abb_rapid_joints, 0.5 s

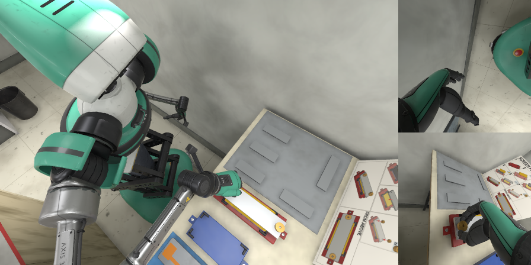R joints 122 72 -116 138 63 -56 51, 426 -157 916, -1 0 -100, 92 40 -1, 20, tips 14 30 124, 23 65 125, 6 64 125, -10 42 56, -22 42 51. L joints -34 9 5 121 -7 -98 24, 96 308 605, -80 -2 -60, -51 -51 69, 96, tips 15 12 123, 21 -106 124, 4 -106 125, -13 -107 122, -28 -104 102. Torso joints 212. Base. Camera 385 -340 1574, -10 50 -86, 99 13 -4
T_ROB_R: MoveAbsJ [121.6,72.1,-116.1,137.6,63.1,-55.6,51.2], vmax, fine, tool0;
T_ROB_R: g_MoveTo 19.8;
T_ROB_R: Set_thumb [14.1,29.6,124.0];
T_ROB_R: Set_index [23.5,64.5,125.2];
T_ROB_R: Set_middle [6.0,64.1,125.4];
T_ROB_R: Set_ring [-9.8,42.0,55.9];
T_ROB_R: Set_little [-21.8,41.9,50.6];
T_ROB_L: MoveAbsJ [-34.3,9.4,4.6,121.1,-6.5,-97.9,24.3], vmax, fine, tool0;
T_ROB_L: g_MoveTo 96.0;
T_ROB_L: Set_thumb [15.1,12.0,123.1];
T_ROB_L: Set_index [21.1,-105.7,124.2];
T_ROB_L: Set_middle [4.0,-106.2,125.3];
T_ROB_L: Set_ring [-12.5,-106.9,121.5];
T_ROB_L: Set_little [-28.1,-104.4,102.2];
Set_torso [211.8];
Set_base [0.0,0.0,0.0];

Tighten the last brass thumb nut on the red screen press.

T_ROB_R: MoveAbsJ [115.8,48.1,-108.8,133.4,62.0,-97.7,122.1], vmax, fine, tool0;
T_ROB_R: g_MoveTo 4.7;
T_ROB_R: Set_thumb [17.1,44.5,119.9];
T_ROB_R: Set_index [22.5,56.5,123.2];
T_ROB_R: Set_middle [5.8,55.0,122.1];
T_ROB_R: Set_ring [-10.6,43.5,56.2];
T_ROB_R: Set_little [-21.4,41.9,50.4];
T_ROB_L: MoveAbsJ [-34.3,9.4,4.7,121.3,-6.5,-98.1,24.3], vmax, fine, tool0;
Set_torso [210.7];
Set_base [0.1,0.0,0.0];
